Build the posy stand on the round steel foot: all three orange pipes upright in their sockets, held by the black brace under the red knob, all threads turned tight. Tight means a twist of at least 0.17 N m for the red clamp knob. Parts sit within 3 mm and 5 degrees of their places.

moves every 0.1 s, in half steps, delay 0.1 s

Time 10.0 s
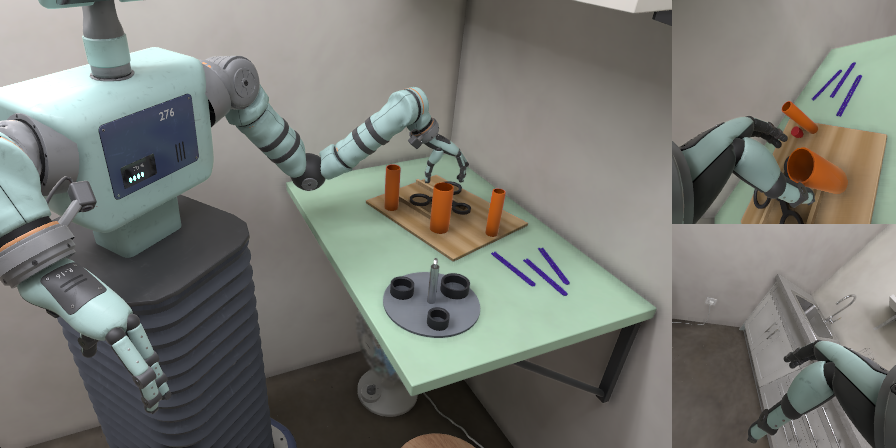C532 R452589333500600501584500445080t513490603i518589604m503590605e360563338 L564640525500600500401500488067t513500605i520421605m505421605e483639533

L498512501t500496500i500504500m500505500
L498528501502502499500
L497534500i500504500m500505500
L497534500t500497500i500504500m500505500
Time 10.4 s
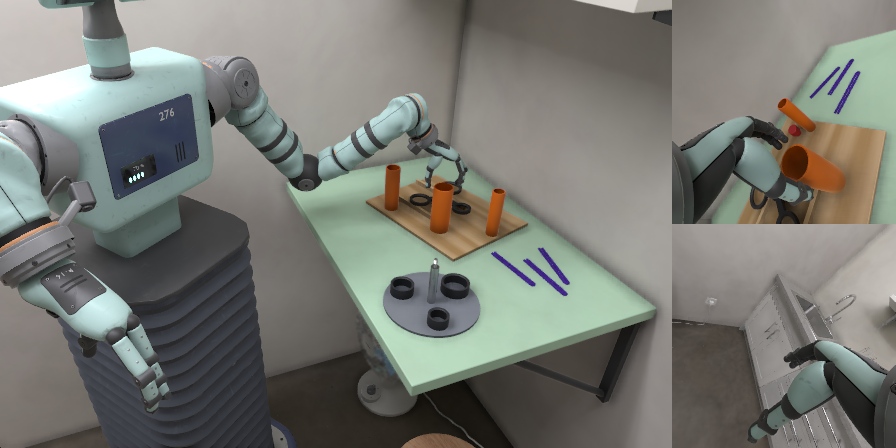C532 R452589333500600501584500445080t513490603i518589604m503590605e360563338 L564645525500600500401500489060t513497605i520424605m505425605e480640534

L498528501t500497500i500504500m500505500
L498518501t500497500i500504500m500505500
L498506501t500497500i500504500m500505500
L498500501t500497500i500504500m500505500
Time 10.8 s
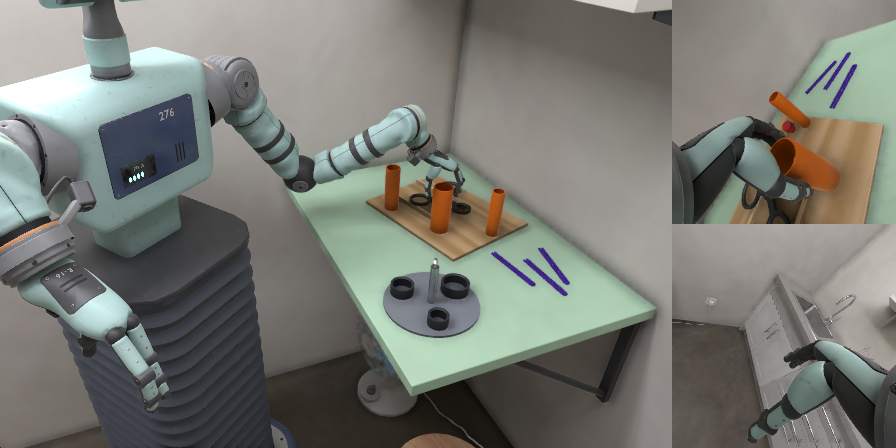C532 R452589333500600501584500445080t513490603i518589604m503590605e360563338 L564650525500600500401500489051t513494605i520429605m505431605e478641535

Lt500497500i500504500m500505500
Lt500496500i500505500m500505500
Li500505500m500505500
Lt500501500i500505500m500500499
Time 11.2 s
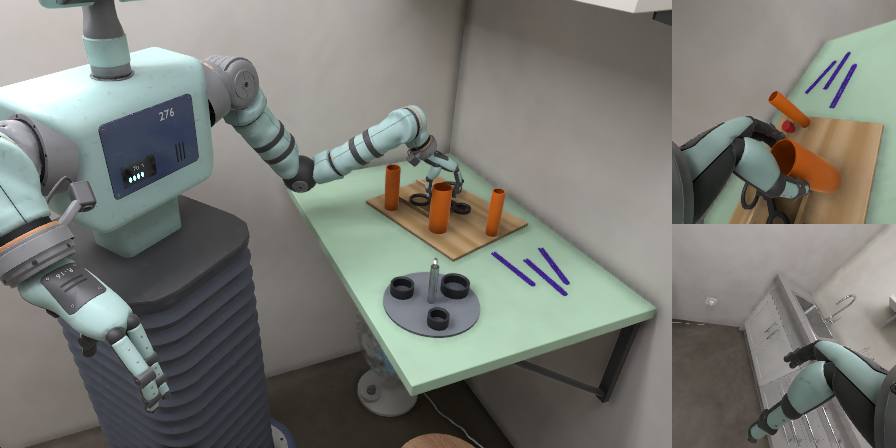C532 R452589333500600501584500445080t513490603i518589604m503590605e360563338 L564650525500600500401500489045t513492605i520433605m505435606e478641535

Li500502500m500499500
Lt500493500i500502500m500504499
Lt501484498i500505499m500508498
Lt501478496i499508498m500510497
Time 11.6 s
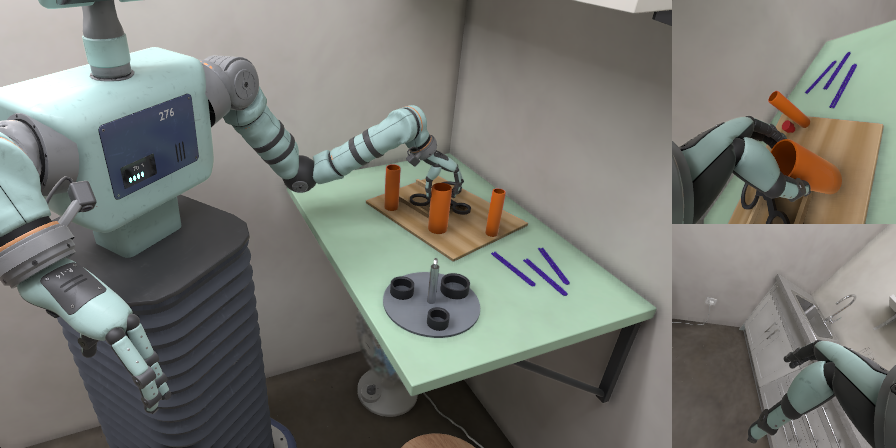C532 R452589333500600501584500445080t513490603i518589604m503590605e360563338 L564650525500600500401500489043t513491605i520435606m505436605e478641535

Lt501480497i499509498
Lt501480496i499511498m500512497
Lt501480497
L497494500
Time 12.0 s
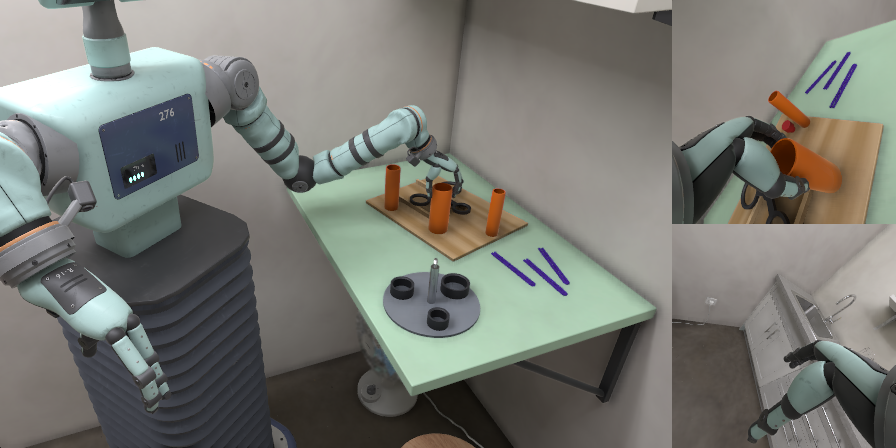C532 R452589333500600501584500445080t513490603i518589604m503590605e360563338 L564650525500600500401500489041t513490604i520436605m506437605e478641535

L498476494
L498456481500502500500
L499456446501508502500
L497466412501514502500
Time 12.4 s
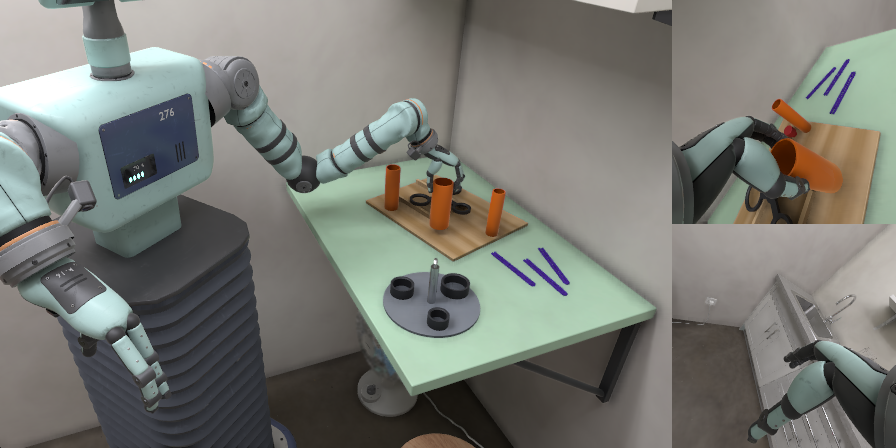C532 R452589333500600500584500445080t513490603i518589604m503590605e360563338 L564644519500600501400500492041t513490605i520436605m506437605e482640531

L497474397500516500500
L498480394500516500500
L496486392500518500500
L496490392497518500500e518494454
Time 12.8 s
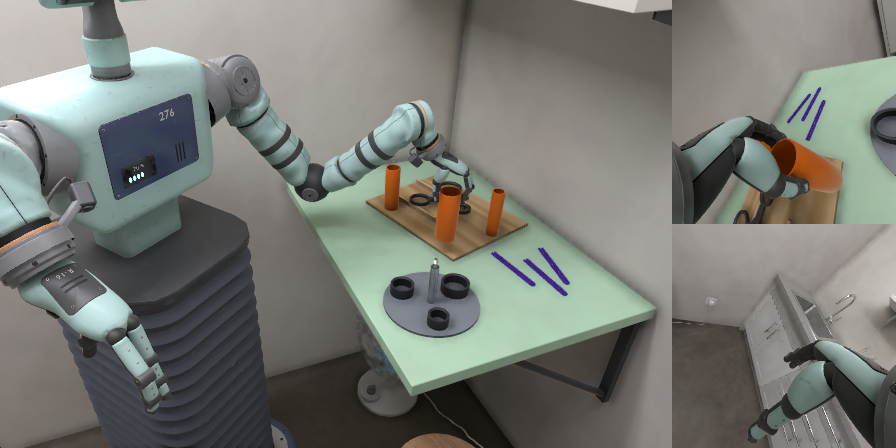C532 R452589333500600501584500445080t513490603i518589604m503590605e360563338 L564640495500600502400500505041t513490605i520436605m506437605e487640519

L496492395497518500500
L497496397498518501500
L497502407500514500500
L497508422499510498500
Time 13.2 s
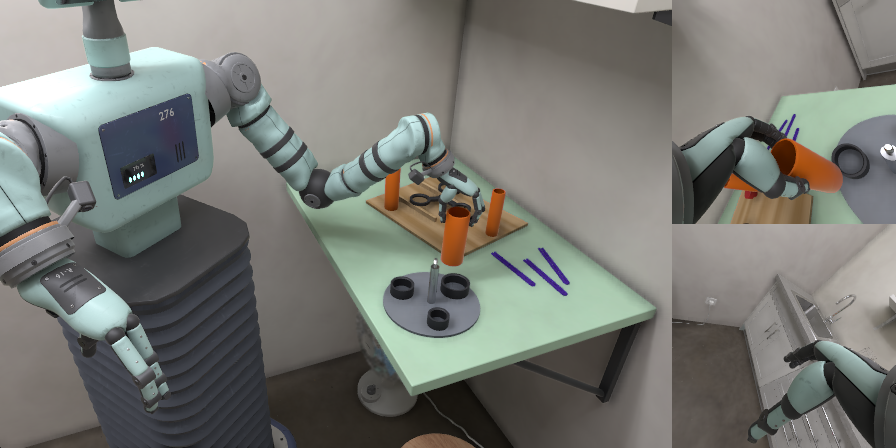C532 R452589333500600501584500445080t513490603i518589604m503590605e360563338 L564640472500600501401499517041t513490605i520436605m506437605e490638508

L498514454497506500500
L498516481
L498510497
L498502501
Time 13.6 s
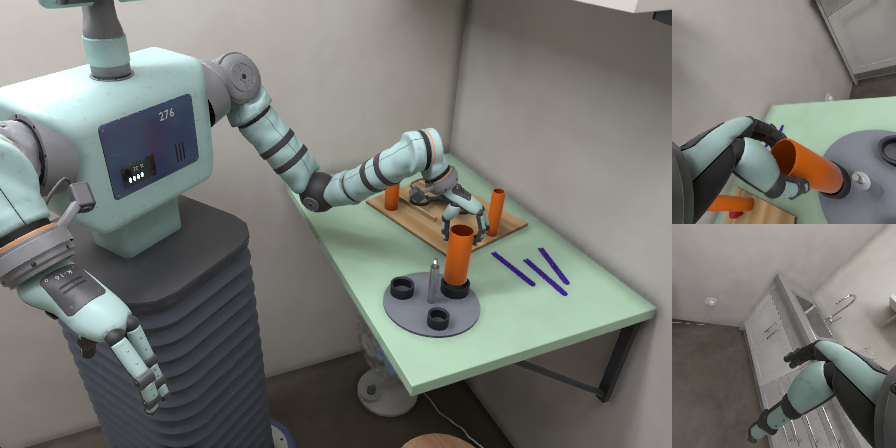C532 R452589333500600501584500445080t513490603i518589604m503590605e360563338 L563643465500600501402500520041t513490605i520436605m506437605e490638506

hold
hold
hold
hold
hold
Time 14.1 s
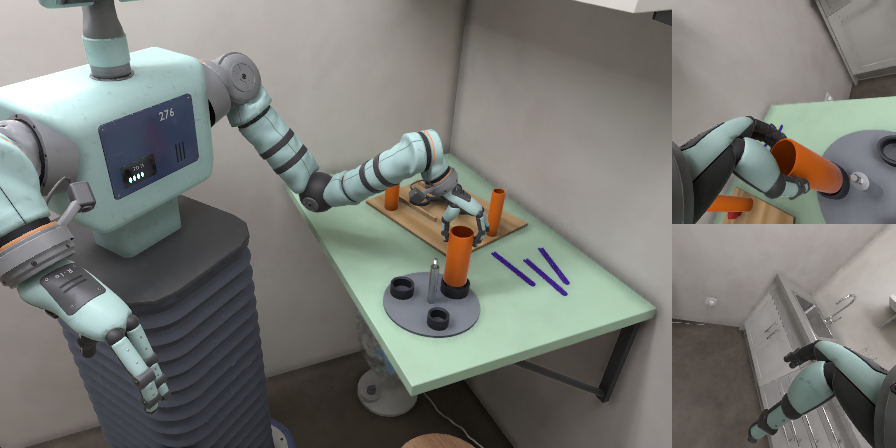C532 R452589333500600501584500445080t513490603i518589604m503590605e360563338 L563643465500600500402500520041t513490605i520436605m506437605e490638506

hold
hold
L500498503
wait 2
L498498504
L499500506
L500502507502500499500
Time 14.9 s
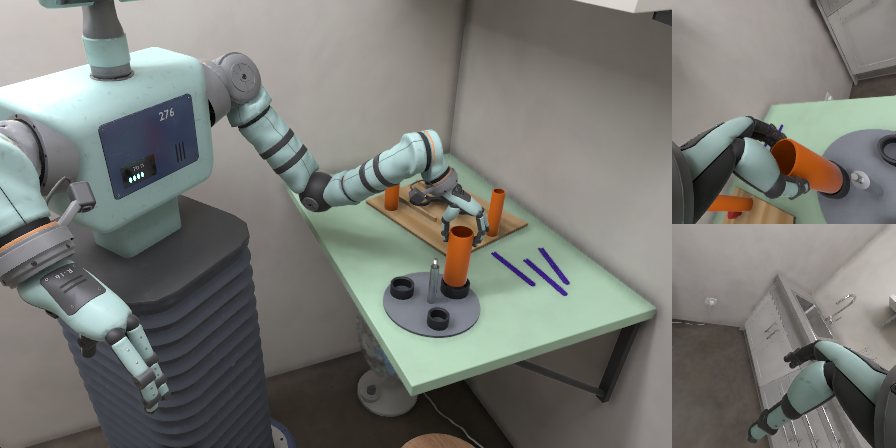C532 R452589333500600501584500445080t513490603i518589604m503590605e360563338 L563644466500600500402500520041t513490605i520436605m506437605e490638507

L499506506
L500508503
L500508503
L500508503
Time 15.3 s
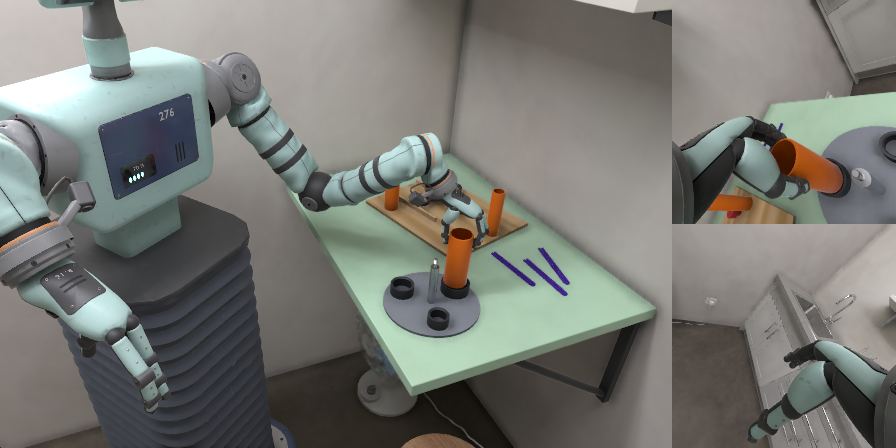C532 R452589333500600501584500445080t513490603i518589604m503590605e360563338 L564646466500600501402500519041t513490605i520436605m506437605e489639508

L498508501
L497508502
L497508502
L498506501
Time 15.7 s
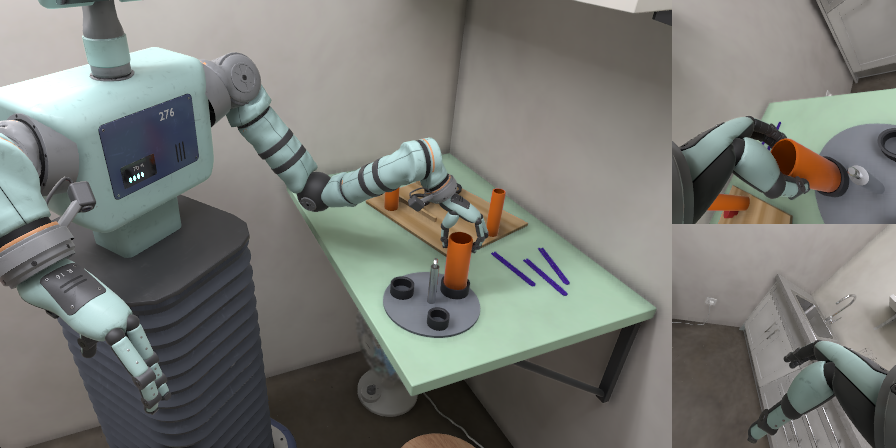C532 R452589333500600501584500445080t513490603i518589604m503590605e360563338 L564648466500600501402500520041t513490605i520436605m506437605e488639509

L500506503
L500508503
L498508501
L497506502
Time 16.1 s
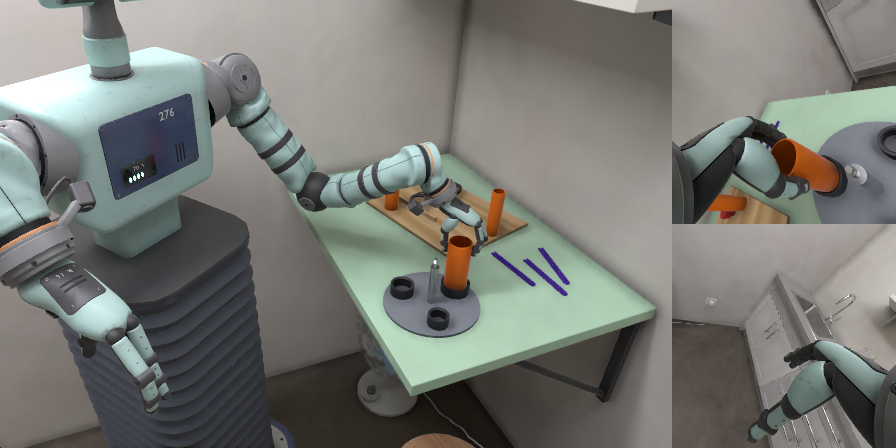C532 R452589333500600501584500445080t513490603i518589604m503590605e360563338 L564650466500600501402500520041t513490605i520436605m506437605e488640510

L498502504
L500500503
hold
hold
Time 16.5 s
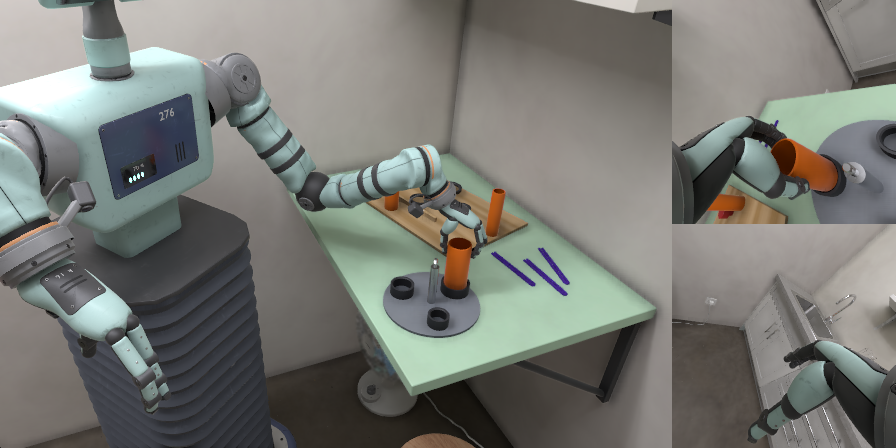C532 R452589333500600501584500445080t513490603i518589604m503590605e360563338 L564651466500600501402500520041t513490605i520436605m506437605e487640510

Lt500484498i499507499m499508498
L498496501500498500500t500495500i500502500m500503500
Lt500501500i500499500m500499500
L498496501500498500500t500501500i500499500
L498496501500496500500t500501500i500498500m500498500
L500492503t500502500i500498500m500498500
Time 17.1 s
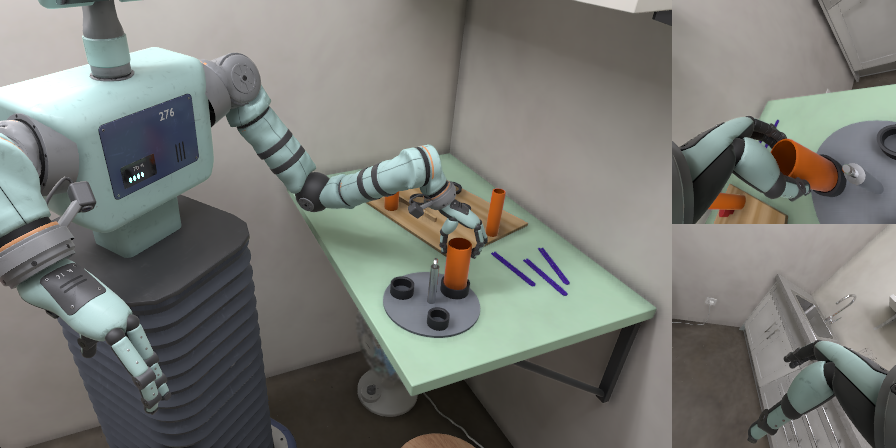C532 R452589333500600501584500445080t513490603i518589604m503590605e360563338 L564651466500600501402500518045t513493605i520435605m506436605e487640509

L498474504t500505500i500494500m500493500
L496454508t500506500i500491500m500490500
L488446534500496500500t500503500e506496501
L478450567500492500500
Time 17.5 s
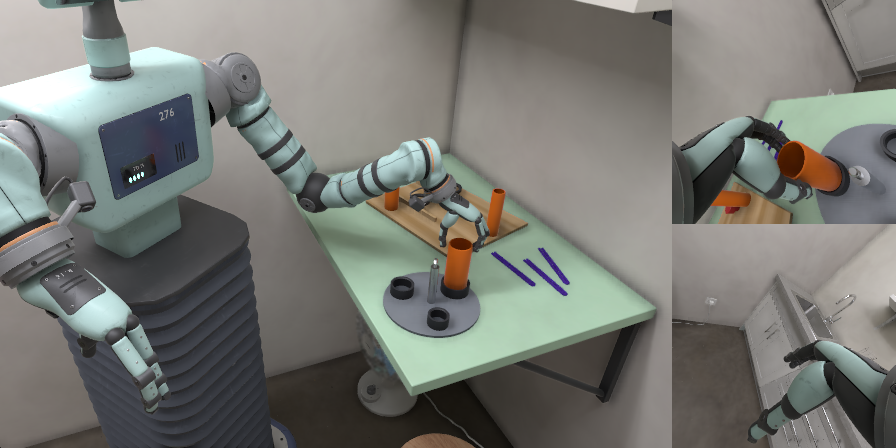C532 R452589333500600501584500445080t513490603i518589604m503590605e360563338 L563644468501600501401500517057t513497605i520427605m506428606e488639508

L470466590500488500500t499499500
L466480601500486500500
L466488604501484502500
L467492602501484502500
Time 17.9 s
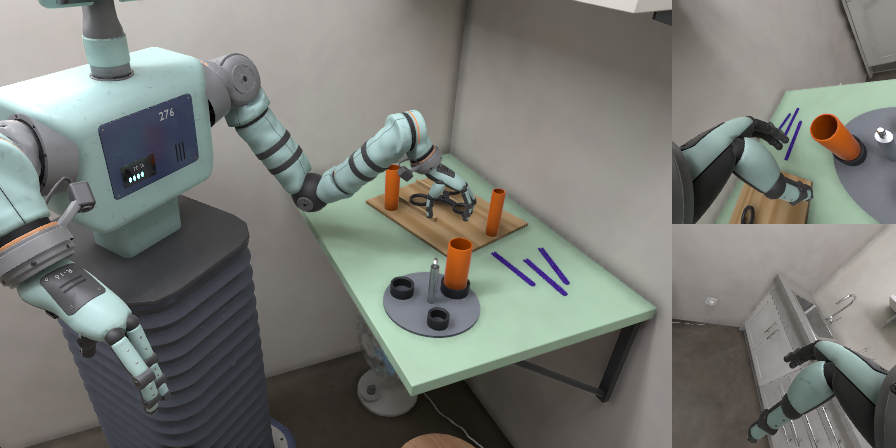C532 R452589333500600501584500445080t513490603i518589604m503590605e360563338 L557638487501600501400501507060t513497605i520425605m506425605e482643514

L467494602501484502500
L467494605500484500500e470510540
L467494605500484500500e473508543
L466494604501484502500e473504540
